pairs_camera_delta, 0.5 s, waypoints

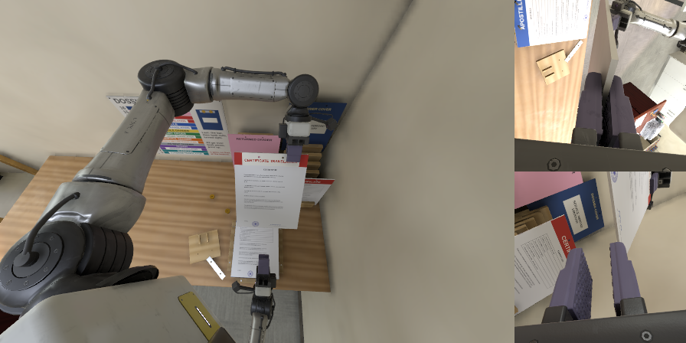R 25 328 636, 4 -100 -3, -2 3 -100, 20. L 105 -42 500, -3 91 42, -4 41 -91, 4. Base. Head 42 62. Camera 950, 0 -47 -88

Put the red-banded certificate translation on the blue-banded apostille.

R: position x=+17 y=-66 z=-41 rotation rx=+15.0 ry=+0.6 rz=-0.3 | L: position x=+12 y=+21 z=+5 rotation rx=-7.5 ry=-0.3 rz=+0.2 grip=-4 | base forward=+0 left=+0 turn_left=+0.0
